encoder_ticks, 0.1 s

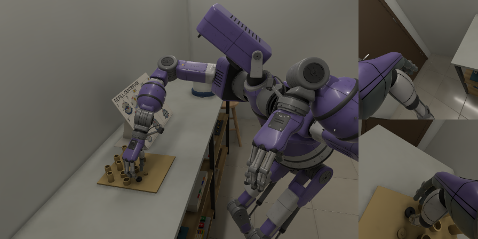R joints -46 142 54 98 79 -27 29, 576 -94 54, 0 0 -100, 77 64 0, 32, tips 15 23 124, 24 70 125, 6 70 125, -10 40 66. L joints 139 97 -58 129 90 -108 49, 330 400 341, 0 0 -100, -92 -39 0, 96, tips 15 12 123, 21 -106 124, 4 -106 125, -13 -107 122. Torso joints 372. Base. Camera 645 818 731, -25 -86 -45, -95 31 -7
1530,3664,2667,3164,2944,1739,2380,32,15,23,124,24,70,125,6,70,125,-10,40,66,3632,3157,1386,3519,3072,819,2609,96,15,12,123,21,-106,124,4,-106,125,-13,-107,122,372,0,0,2048

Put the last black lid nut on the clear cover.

1502,3673,2660,3150,2905,1760,2405,32,14,23,125,25,71,125,5,70,125,-10,40,66,3632,3157,1386,3519,3072,818,2609,96,15,12,123,21,-106,124,4,-106,125,-13,-107,122,372,0,0,2048
